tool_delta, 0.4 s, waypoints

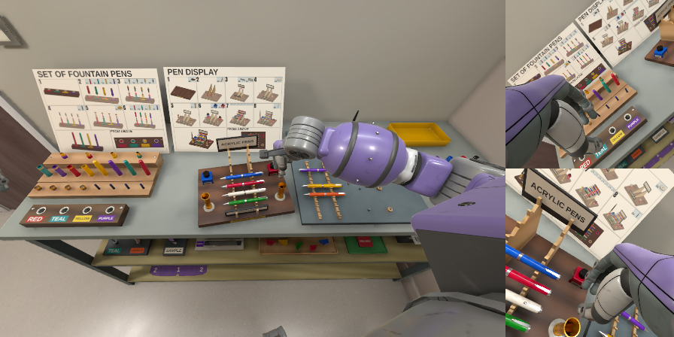R 83 477 395, 2 100 -8, -10 8 99, 21, tips 15 29 124, 24 64 125, 7 65 125, -10 40 66. L -501 323 206, 0 100 0, -16 0 -99, 28, tips 15 -25 124, 24 -68 125, 6 -68 125, -10 -40 66. Base. Head -21 50. Camera 590, 0 77 64, 100 0 0

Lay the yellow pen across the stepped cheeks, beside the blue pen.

R352494552507503510499t500500500i500500500m500500500r500500500 L500500501t500500500i500500499m500500500r500500500 B500500500 E500499
